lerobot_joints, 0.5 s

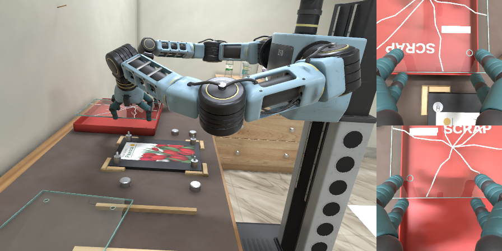R joints 81 48 -79 74 115 -78 23, 562 -190 847, -1 57 -82, 100 1 0, 89, tips 18 -53 131, 19 53 131, -19 53 131, -19 -53 131. L joints 71 22 -63 72 -88 78 -136, 563 1 847, 0 -57 -82, -100 -1 0, 89, tips 19 53 131, 19 -53 131, -19 -54 131, -19 53 131. Torso joints 561. Base. Camera 407 813 1118, -3 -94 -35, -100 1 7
{"right_j1.pos": 81.0, "right_j2.pos": 47.6, "right_j3.pos": -79.2, "right_j4.pos": 73.9, "right_j5.pos": 114.6, "right_j6.pos": -77.9, "right_j7.pos": 22.5, "right_grip.pos": 80, "right_thumb_x.pos": 18.4, "right_thumb_y.pos": -53.1, "right_thumb_z.pos": 130.8, "right_index_x.pos": 18.6, "right_index_y.pos": 52.5, "right_index_z.pos": 131.1, "right_middle_x.pos": -18.6, "right_middle_y.pos": 53.5, "right_middle_z.pos": 131.4, "right_ring_x.pos": -18.6, "right_ring_y.pos": -52.6, "right_ring_z.pos": 130.8, "left_j1.pos": 70.9, "left_j2.pos": 22.2, "left_j3.pos": -62.9, "left_j4.pos": 72.5, "left_j5.pos": -88.4, "left_j6.pos": 77.7, "left_j7.pos": -136.1, "left_grip.pos": 80, "left_thumb_x.pos": 18.8, "left_thumb_y.pos": 52.7, "left_thumb_z.pos": 131.1, "left_index_x.pos": 18.6, "left_index_y.pos": -52.6, "left_index_z.pos": 130.9, "left_middle_x.pos": -18.6, "left_middle_y.pos": -53.6, "left_middle_z.pos": 131.1, "left_ring_x.pos": -18.6, "left_ring_y.pos": 53.0, "left_ring_z.pos": 130.8, "t1.pos": 560.9, "forward.pos": 0.0, "left.pos": 0.0, "turn_left.pos": 0.0}

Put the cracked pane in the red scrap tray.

{"right_j1.pos": 80.7, "right_j2.pos": 46.7, "right_j3.pos": -79.0, "right_j4.pos": 74.4, "right_j5.pos": 115.1, "right_j6.pos": -77.0, "right_j7.pos": 23.1, "right_grip.pos": 80, "right_thumb_x.pos": 18.4, "right_thumb_y.pos": -53.2, "right_thumb_z.pos": 130.7, "right_index_x.pos": 18.6, "right_index_y.pos": 52.8, "right_index_z.pos": 131.0, "right_middle_x.pos": -18.6, "right_middle_y.pos": 54.5, "right_middle_z.pos": 130.4, "right_ring_x.pos": -18.6, "right_ring_y.pos": -52.4, "right_ring_z.pos": 132.0, "left_j1.pos": 70.3, "left_j2.pos": 22.0, "left_j3.pos": -62.5, "left_j4.pos": 72.7, "left_j5.pos": -87.9, "left_j6.pos": 76.6, "left_j7.pos": -136.6, "left_grip.pos": 80, "left_thumb_x.pos": 18.8, "left_thumb_y.pos": 52.9, "left_thumb_z.pos": 131.1, "left_index_x.pos": 18.6, "left_index_y.pos": -52.9, "left_index_z.pos": 130.9, "left_middle_x.pos": -18.6, "left_middle_y.pos": -52.2, "left_middle_z.pos": 132.0, "left_ring_x.pos": -18.6, "left_ring_y.pos": 50.8, "left_ring_z.pos": 131.7, "t1.pos": 561.0, "forward.pos": -1.1, "left.pos": -55.2, "turn_left.pos": -0.2}
